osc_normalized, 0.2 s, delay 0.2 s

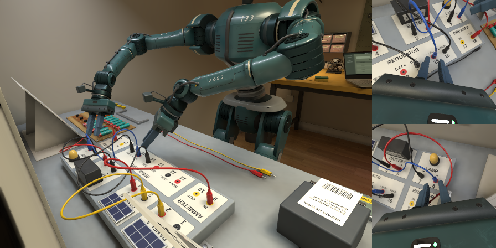R 645 -226 93, 53 30 -79, 49 -87 0, 23. L 552 -19 86, 50 -43 -75, -64 -77 1, 23. Base. Camera 860 531 397, -61 -69 -39, -73 68 -7

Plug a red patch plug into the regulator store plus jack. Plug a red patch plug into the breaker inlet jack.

[-0.163, -0.020, 0.118, -0.101, 0.144, 0.122, 0.27, -0.115, 0.155, 0.125, 0.124, 0.122, -0.096, 0.28, 0.000, 0.000, 0.000]
